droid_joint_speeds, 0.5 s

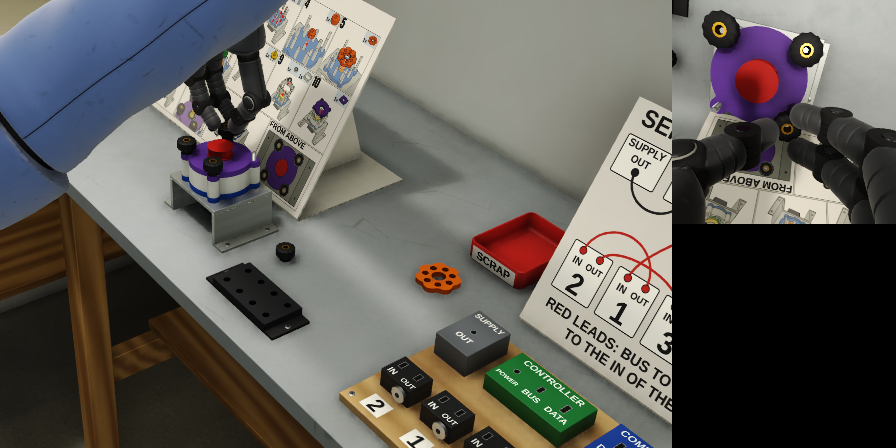R joints 125 20 -114 115 -66 24 90, 654 2 134, 1 0 -100, -5 100 0, 7, tips 0 -15 176, 15 14 177, -15 14 177. Torso joints 547. Camera -159 -977 832, 60 57 -56, 71 -70 5

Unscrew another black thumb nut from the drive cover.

[0.06, -0.03, -0.09, -0.01, 0.10, 0.03, -1.74, 1.00, 0.000, 0.000, 0.000, 0.000, 0.000, 0.000, 0.000, 0.000, 0.000, 0.000]
